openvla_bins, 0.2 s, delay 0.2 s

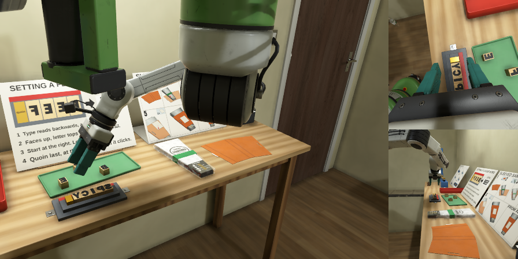R -313 94 775, -50 86 3, -56 -36 75, 55. Base. Camera 539, 6 -92 -39

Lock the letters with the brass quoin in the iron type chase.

128 127 128 128 128 128 150 128 128 128
